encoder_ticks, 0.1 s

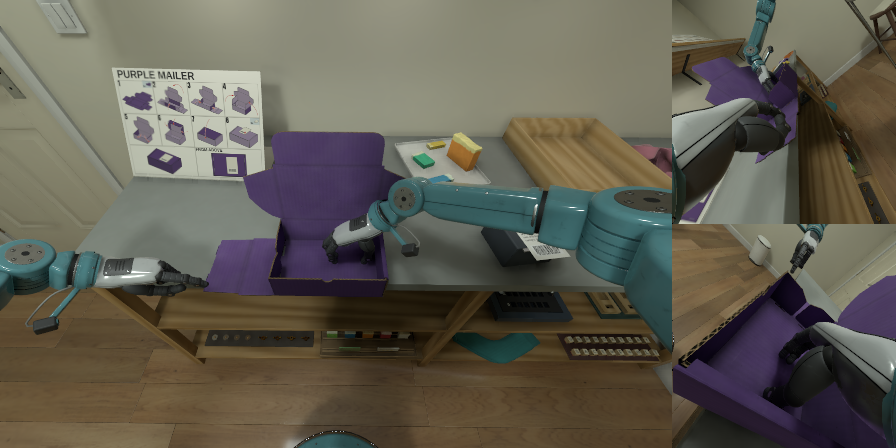R joints 82 24 -100 77 106 -40 -45, 510 -31 817, 1 1 -100, 10 99 1, 52, tips 15 13 124, 21 80 125, 4 80 125. L joints 22 68 -34 88 129 -55 -95, 427 332 828, 16 -30 -94, -23 92 -33, 0, tips 33 -78 95, 29 -110 121, 5 -40 64. Torso joints 294. Base. Head 0 49. Camera 151 0 1346, 66 0 -75, 0 -100 0
2980,2321,907,2919,3251,1596,1541,52,15,13,124,21,80,125,4,80,125,2303,2821,1656,3053,3520,1417,965,0,33,-78,95,29,-110,121,5,-40,64,294,0,0,2048,2048,2601

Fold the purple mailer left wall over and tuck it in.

2968,2321,911,2911,3256,1599,1525,50,15,15,124,20,81,126,4,80,126,2192,2866,1718,3052,3623,1419,851,0,33,-78,94,29,-110,121,5,-40,64,293,0,0,2048,2048,2601
